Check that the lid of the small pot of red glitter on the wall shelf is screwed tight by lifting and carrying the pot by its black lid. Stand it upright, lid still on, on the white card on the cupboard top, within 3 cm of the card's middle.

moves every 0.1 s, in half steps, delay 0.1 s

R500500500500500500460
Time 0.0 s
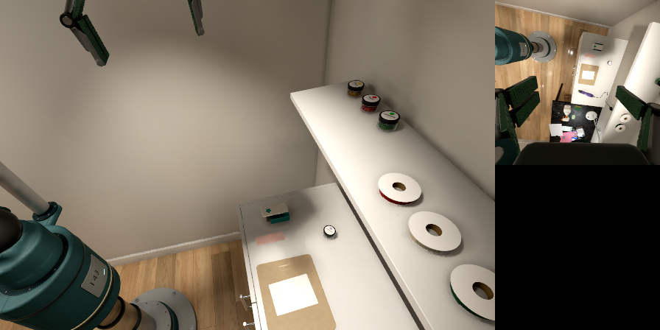C544 R452535369504600498595497530164e292482340

R517504505501504499460
R546510516506512497460
R574518524510522496500
R591524529513528493500
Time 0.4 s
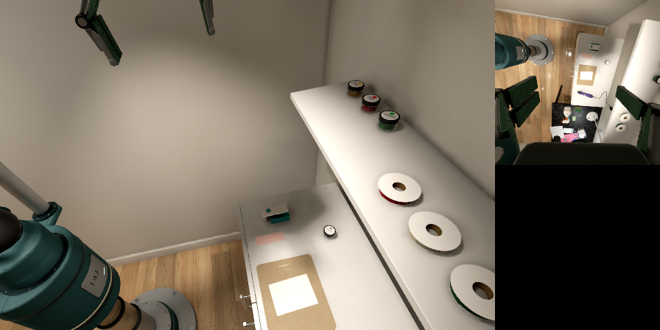C544 R461537372506600501598494520154e300482342

R595526531514532491460
R590526528515534490460
R584526528517534488460
R578524525517534488460
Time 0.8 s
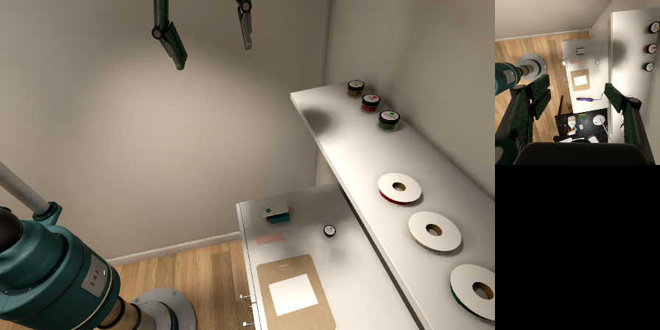C544 R479543377511599508599489497117e311482344

R578524525515534490474
R574524524515534490500
R571524524517534488500
R571524521517534488500
